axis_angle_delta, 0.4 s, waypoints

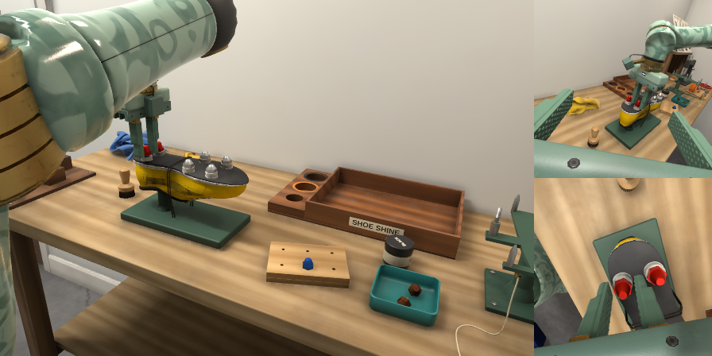R 507 94 918, 2 1 -100, 100 5 2, 27. L 348 337 1055, 75 -65 -7, -65 -76 -1, 110. Base. Camera -1 -551 1189, 76 52 -38, 57 -82 3

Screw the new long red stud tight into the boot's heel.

right position: 0.0 -0.1 0.0; rotation: -0.02 -0.01 1.00 54.8
left position: 0.0 0.0 0.0
base: 0.0 0.0 0.0
